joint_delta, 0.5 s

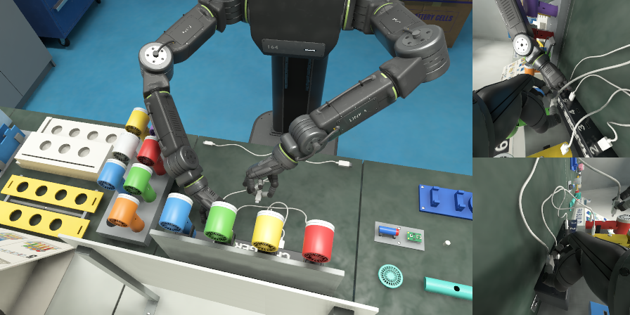R joints 90 32 -112 68 134 -21 -96, 697 -117 823, 65 1 -76, 0 100 2, 6, tips 14 26 90, 15 51 92, 6 38 53, -8 36 47, -19 36 43. L joints 112 22 -121 86 103 -18 -42, 640 -5 936, 64 -1 -76, 1 100 -1, 3, tips 15 -27 90, 18 -48 92, 5 -38 52, -9 -36 47, -19 -35 43. Torso joints 610. Base. Camera 1002 109 1701, -51 -21 -83, -24 97 -10

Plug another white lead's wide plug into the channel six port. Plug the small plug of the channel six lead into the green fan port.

R472498543464511474461494t503512495i502488493m500500500r500500500l501500499 L499500500499501500499497t502489495i500512492m500500500r500499499l500500500
